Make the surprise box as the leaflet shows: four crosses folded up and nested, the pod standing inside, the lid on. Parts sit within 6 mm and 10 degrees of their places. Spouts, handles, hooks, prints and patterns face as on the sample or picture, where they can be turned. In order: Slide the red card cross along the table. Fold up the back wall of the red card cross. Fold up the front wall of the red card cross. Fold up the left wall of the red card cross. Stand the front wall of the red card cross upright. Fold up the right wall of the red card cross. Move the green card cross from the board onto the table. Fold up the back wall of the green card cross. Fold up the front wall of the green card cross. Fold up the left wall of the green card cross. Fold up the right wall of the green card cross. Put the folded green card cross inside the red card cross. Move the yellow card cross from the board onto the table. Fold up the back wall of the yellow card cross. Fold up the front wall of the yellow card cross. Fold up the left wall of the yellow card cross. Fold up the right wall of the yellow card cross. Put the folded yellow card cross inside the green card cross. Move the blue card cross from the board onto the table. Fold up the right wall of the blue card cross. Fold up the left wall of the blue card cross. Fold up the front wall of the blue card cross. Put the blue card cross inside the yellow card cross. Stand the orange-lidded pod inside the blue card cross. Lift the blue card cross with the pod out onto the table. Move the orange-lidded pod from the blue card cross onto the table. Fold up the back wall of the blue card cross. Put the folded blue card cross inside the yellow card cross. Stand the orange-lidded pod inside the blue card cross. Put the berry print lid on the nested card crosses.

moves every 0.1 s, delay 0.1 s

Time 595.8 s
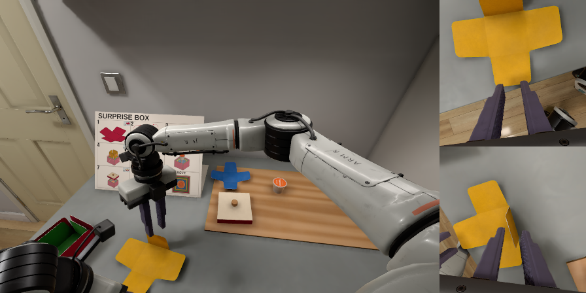C534 R456619322497599488555512583026e533545327 L446628285507596529596501473026e381540227

R499517495513469499500 L500520497505500498500
R500528501507482499500 L501518502
R501535505502494499500 L501512504
R502530506 L502506507
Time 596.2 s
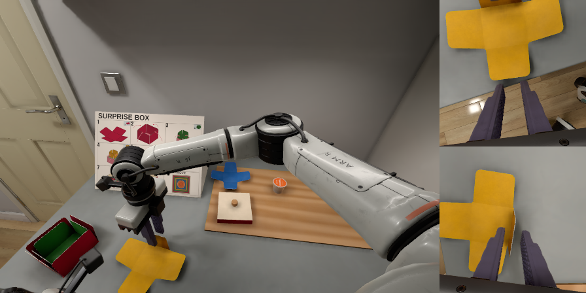C534 R456631321500600500527500596026e530548325 L446635285509594533596500473026e380546225

R502519505 L502501510
R501512503 L502500507
R500509502 L501499504501500500500
R500505501 L501493504504500499500
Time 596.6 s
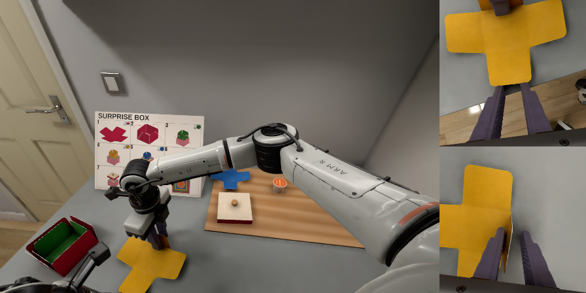C534 R457637323500600500527500596026e529551325 L447636288509594533596500473026e381546227

L502486508508500498500
L504485517512500497500
L507488524514500496500
L507490526513500496500
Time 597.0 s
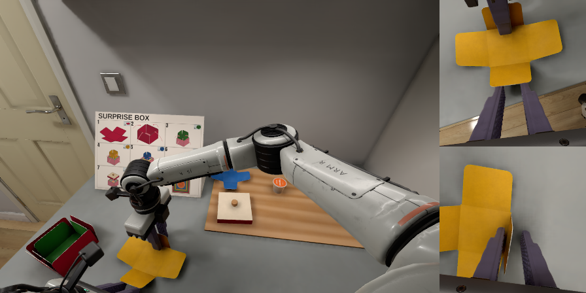C534 R457637323500600500527500596026e530552325 L449630295513587548596500473026e380548223

L506493525511500497500e501507501
L506497525506500498500
L507503525
L507509523
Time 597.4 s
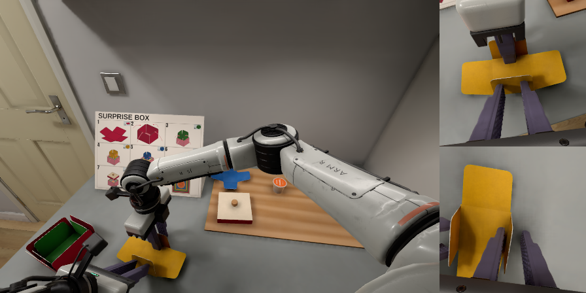C534 R457637323500600500527500596026e530552325 L451628304516581556596500473026e381550225

L505514518
L503514511
L501513506
L500508502
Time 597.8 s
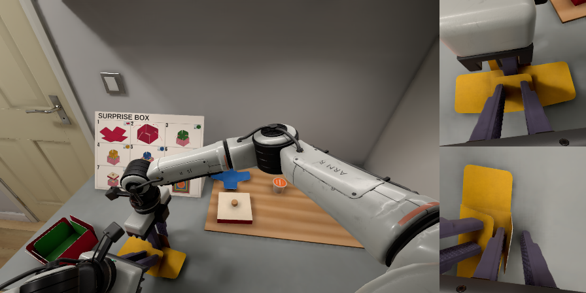C534 R457637323500600500527500596026e530552325 L454633311516581556596500472026e385553232

hold
hold
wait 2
L498493495
L496483488
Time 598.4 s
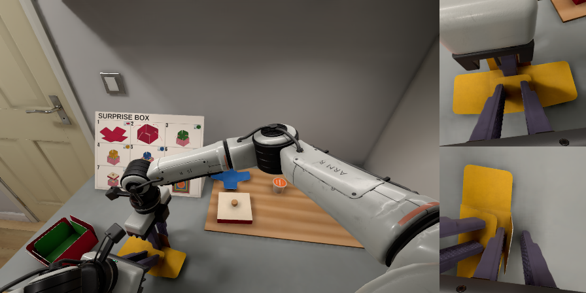C534 R457637323500600500527500596026e530552325 L453633310516581556596500473026e384553231

L494472480498500501500e490476488
R500501499 L493468474495499501500
R500496499 L493477476492494495500
R500488499 L493488482489487489500
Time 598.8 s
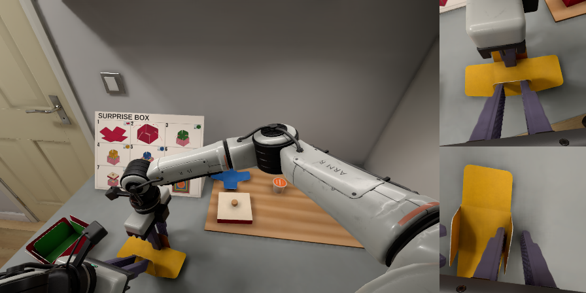C534 R457636323500600500527500596026e529551325 L450621301516584552597496477026e380544225

R500477499500500501500 L489495491484478483500
R500470498499500501500 L484499500480471479500
R500468497497500502500 L479504512478468479500
R501471495496500502500 L475508522477468481500e507502516
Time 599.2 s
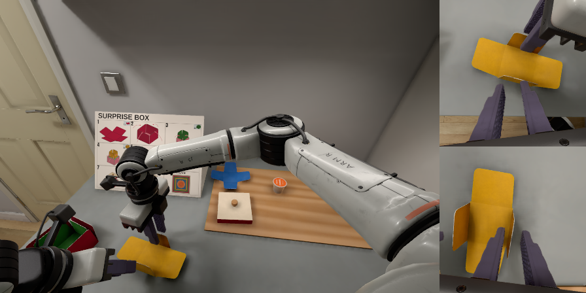C534 R457624322498600498527502596026e532546326 L443621301524591535592468522026e379543222

R506480487497500498500 L475510526474467485500
R511490478499500494500 L476510526472467489500
R512498475500500492500e489492497 L477509523473469493500
R512503477500500491500 L478508522475471496500
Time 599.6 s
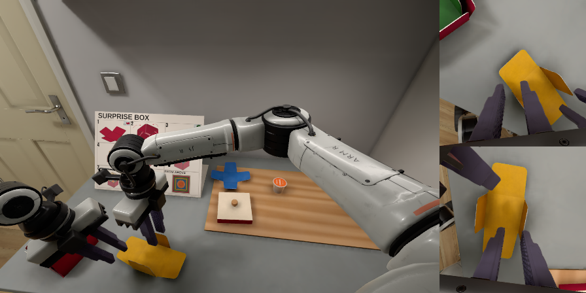C534 R460619314504600496527503596026e531542326 L433625312530595509562474574026e387545237

R509509483500500492500 L481511520478473497500
R505518490 L485517517482477499500
R502525496500500498500 L489521514486481500500
R501528499 L495520507492489500500
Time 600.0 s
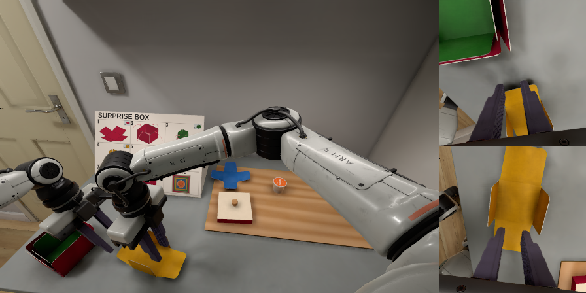C534 R463626309512599496528500596026e527544324 L427631319533594491530498595026e401551252

R500527499 L501516501
R499520499 L506508499
R499513500 L509502498
R500509500 L505500498
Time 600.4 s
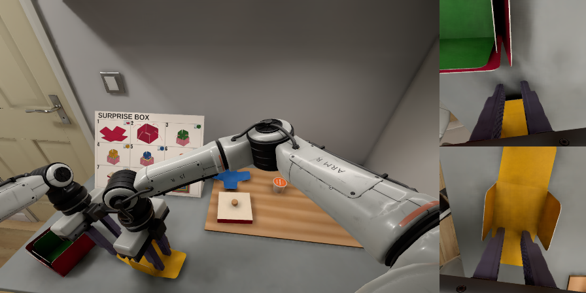C534 R463635309513599496528500596026e526549324 L429635319533594490528500596026e403553253

R500508500 L503499499500500500500
L505492499499500495500e501497502
L511486498497500489500
L519486495496500485500
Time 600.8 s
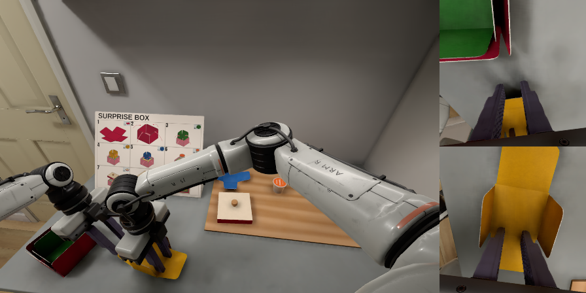C534 R463637309512599496528500596026e526551324 L431633319538592489528500596026e402553253

L525489493495500483500
L525490493495500484500
L525493493496500487500
L525498493498500493500
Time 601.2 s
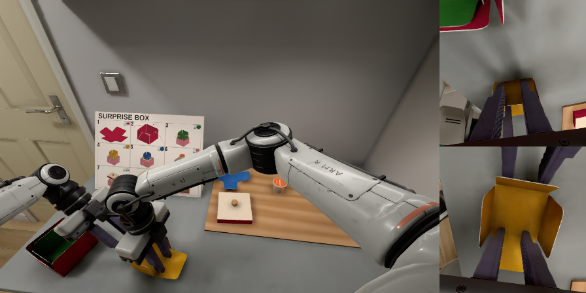C534 R463637309512599496528500596026e526550324 L443628315560578483528500596026e405558254

L524504493
L521509494
L516513495
L510514497
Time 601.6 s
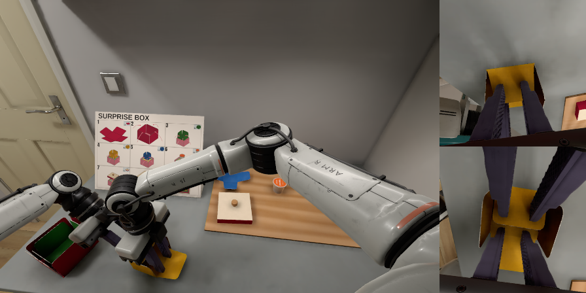C534 R463637309512599496528500596026e526550324 L452632312561577482528500596026e404561252

L505512499
L502507500
hold
L500503500
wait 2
L496494501
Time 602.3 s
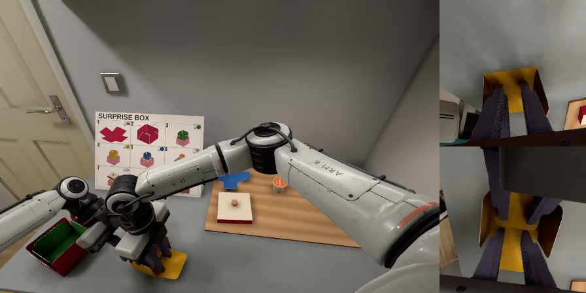C534 R463637309512599496528500596026e526550324 L454634312562577482528500596026e405562252

L490484503e495488500
L480473507501500502500e493479500
L474469508503501505500
R501497500 L481478505507507506500
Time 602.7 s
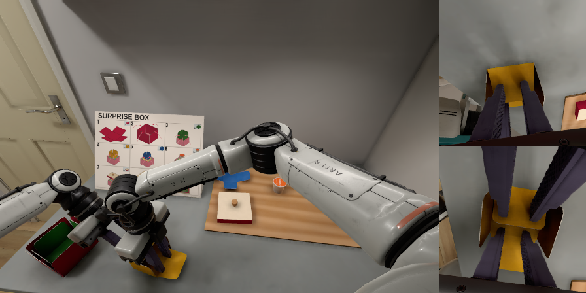C534 R463636309512599496528500596026e526550324 L449627313561578483528500596026e403557252

R501490500 L491491502511514505500
R503481500501500502500 L496496501516523507500
R507478499501500504500 L496495501520530509500
R515485497503500509500 L496495501521533510500
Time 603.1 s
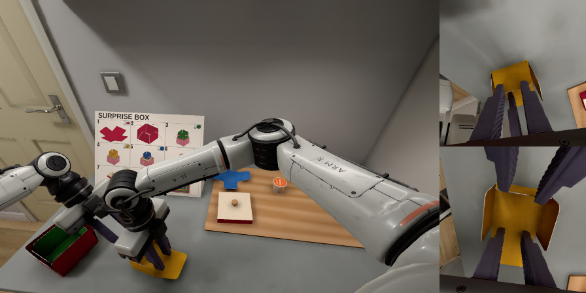C534 R464631308510599497528500596026e530546325 L443621315547587486553485583026e400549251

R522494495504500514500 L497496501519534510500e496485498
R526499493504500517500 L500497501517535511500e500484502
R526500492504500517500 L502499500515536512500
R526501491504500517500 L504500498512537512500
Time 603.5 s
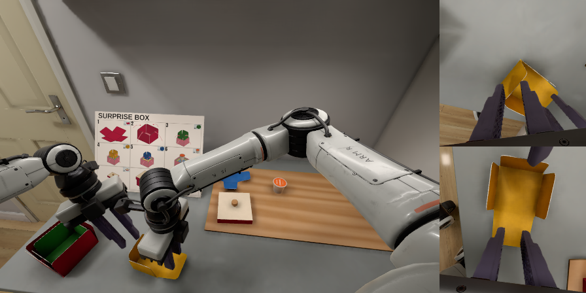C534 R474629306488599504528500596026e553546330 L442620315526596493590479538026e398544250

R524504492504500516500 L505502498510536513500
R514511495503500511500 L506509499508535513500e509492509
R504518497502500506500 L505517498506531512500
R499517500 L499528500503518507500
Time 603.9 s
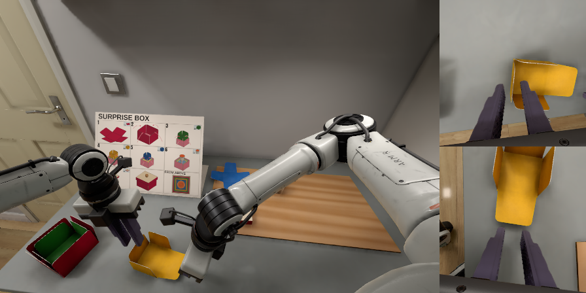C534 R481631303468594509528500596026e569551328 L445622315504600499598496482026e402541254

R497511501 L494535502
R493505502 L494530502
R490501503 L495520501500500500500
R493500502 L497513500
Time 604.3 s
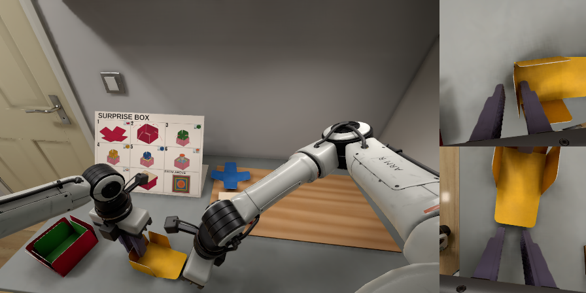C534 R480635304467594510528500596026e567552328 L443634315500600500596500472026e403548254

R497499501500500501500 L498508500
R495493502501500504500 L499504500
R490487503502500508500
R481485506503500512500
